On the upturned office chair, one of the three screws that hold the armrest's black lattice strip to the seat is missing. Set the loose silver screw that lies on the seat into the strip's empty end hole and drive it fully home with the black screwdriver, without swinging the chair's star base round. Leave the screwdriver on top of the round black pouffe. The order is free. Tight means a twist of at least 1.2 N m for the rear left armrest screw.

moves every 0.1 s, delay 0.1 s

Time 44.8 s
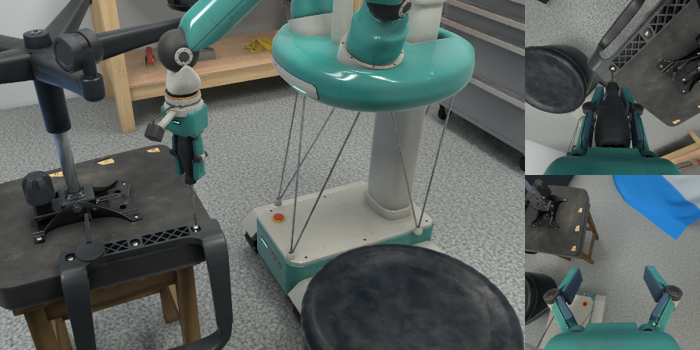C532 R432595629445575464444499583096e511499670 L466635470500600500404500528029e522540497

L500499500500445500500
L500498500500445500500
L501498500500444500500
L501498500500444500500
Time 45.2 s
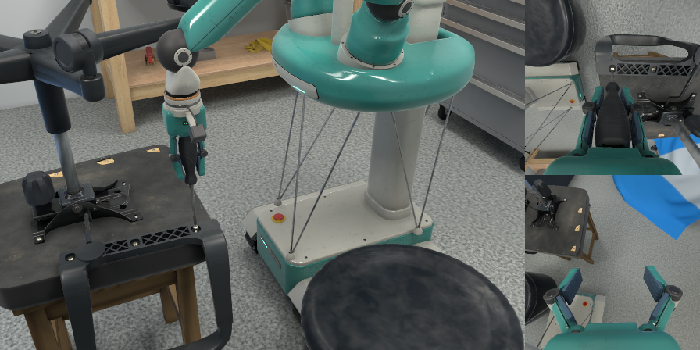C532 R432595629445575464444499583096e511499670 L466635470500600500415500448029e522541497

L500498500500445500500
L500499500500445500500
L500499501500445500500
L501498501500445500500
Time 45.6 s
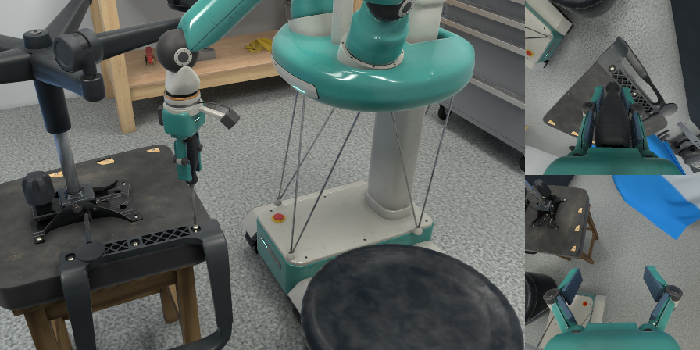C532 R432595629445575464444499583096e511499670 L466636470500600500472500404029e521541497

L501498500500444500500
L500498500500444500500
L500499500500445500500
L500498500499445500500
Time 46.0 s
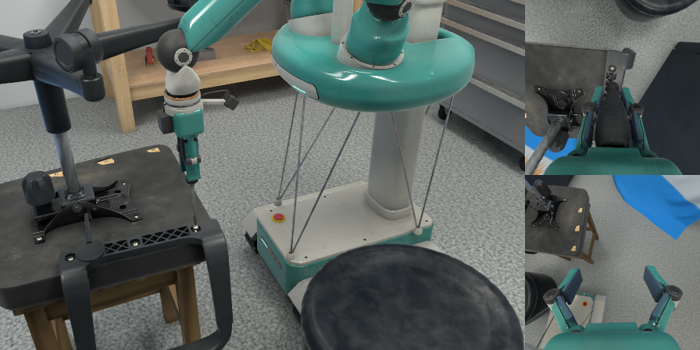C532 R432595629445575464444499583096e511499670 L466635470500600500561500421029e521541497

L501498500499445500500
L501498501500444501500
L501499500500444501500
L500499500500445500500
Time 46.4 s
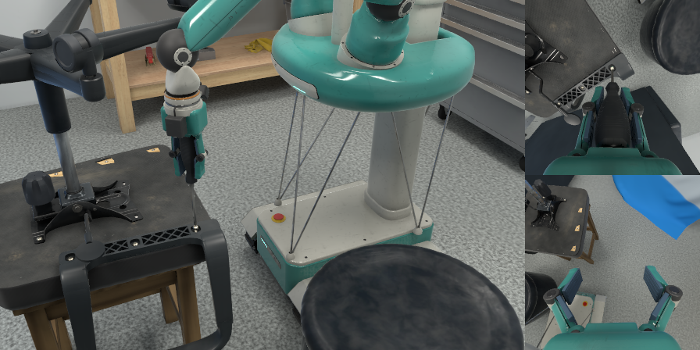C532 R432595629445575464444499583096e511499670 L466635470500600500598500481029e522540498

L500498500500445500500
L500498501500444500500
L501498500500444501500
L501498500500445501500
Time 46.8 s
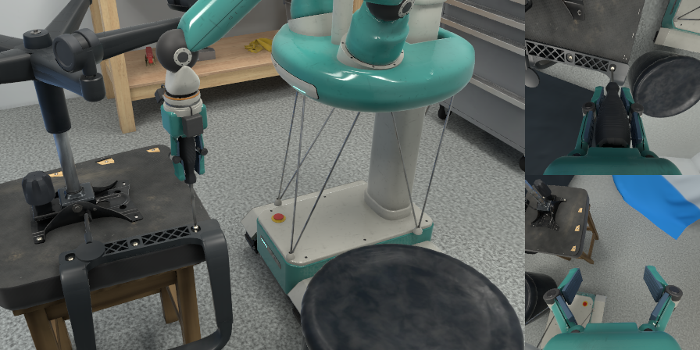C532 R432595629445575464444499583096e511499670 L466635470500600500580500561029e521541498

L500498500500445500500
L500499501500445500500
L500499501500448500500
L501498500500467500500
